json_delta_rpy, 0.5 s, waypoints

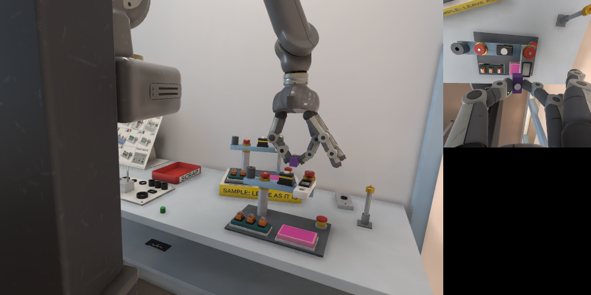R 379 -320 221, -2 -9 -100, -22 -97 9, 13, tips 0 -19 175, 30 107 171, 0 17 177, -30 101 174. Base. Camera -338 -290 385, 95 22 -21, 23 -97 4

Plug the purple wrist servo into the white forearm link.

{"arm": {"position": {"x": 4.6, "y": -31.2, "z": -31.9}, "rotation": {"roll": -0.5, "pitch": 0.1, "yaw": -1.7}, "grip": 0.00, "thumb": {"thumb_x": 0.0, "thumb_y": 19.7, "thumb_z": -8.6}, "index": {"index_x": 0.0, "index_y": 1.3, "index_z": -0.6}, "middle": {"middle_x": 0.0, "middle_y": -30.9, "middle_z": -14.9}, "ring": {"ring_x": 0.0, "ring_y": -0.2, "ring_z": 0.1}}}
